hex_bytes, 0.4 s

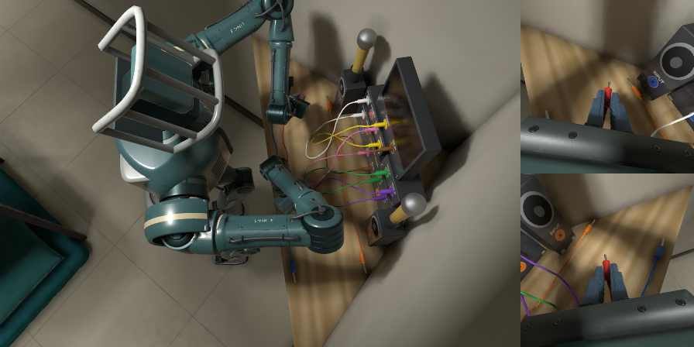R 91 1078 250, 52 65 -56, -73 -2 -69, 11. L 80 1072 680, 36 65 67, 88 1 -48, 11. Base. Camera 1981, -5 94 35, 100 5 0

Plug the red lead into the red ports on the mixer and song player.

8F16546CAAA58055D1FFB7F0A926575577F0A3EFEE800800800
